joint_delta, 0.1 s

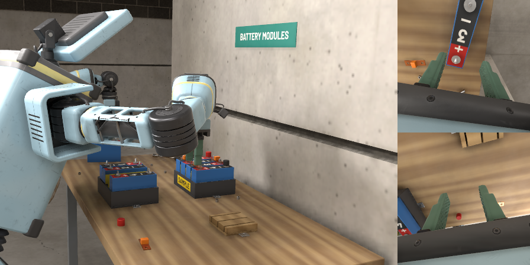R joints 124 82 -80 126 101 -104 62, 368 -388 196, -1 0 -100, -30 -95 0, 48. L joints 122 53 -89 71 -88 96 -12, 587 432 162, 0 -1 -100, 49 87 -1, 55. Torso joints 402. Base. Camera -476 -1334 495, 66 73 -17, 74 -67 3

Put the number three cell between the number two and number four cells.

L495509500514499495502500 B500500500
